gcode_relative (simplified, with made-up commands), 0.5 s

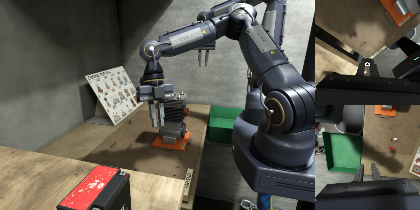R 340 -384 1111, 0 0 -100, 98 20 0, 21. L 421 179 988, -17 24 -96, -80 -60 -1, 13. Base. Camera 242 742 1242, 29 -91 -31, -95 -30 -1

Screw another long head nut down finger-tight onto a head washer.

T1 G91 G1 X-0.1 Y-0.3 Z-0.1
T2 G91 G1 X-11.4 Y-95.7 Z62.1 A0.0 B-0.3 C13.3 S0.1
